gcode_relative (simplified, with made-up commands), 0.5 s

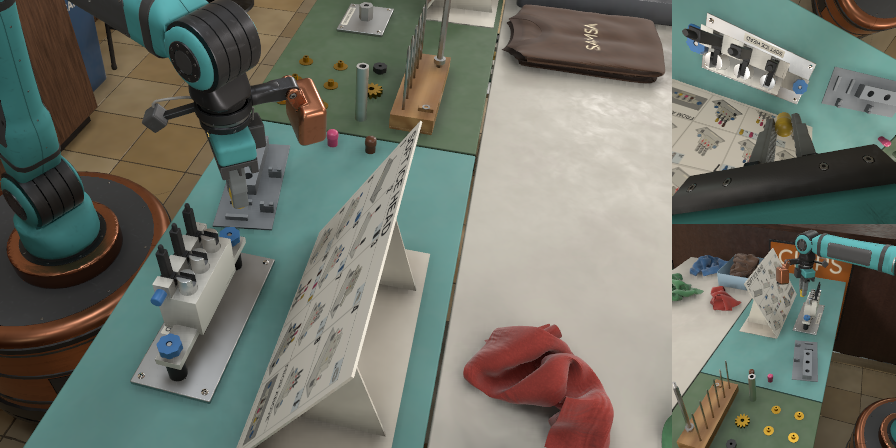R 695 -199 997, 0 2 -100, -66 75 1, 22. Camera 1051 -754 1572, -25 67 -70, 93 36 0

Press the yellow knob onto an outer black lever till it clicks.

G91 G1 X-34.3 Y-92.6 Z26.8 A0.5 B0.6 C-25.7 S0.0
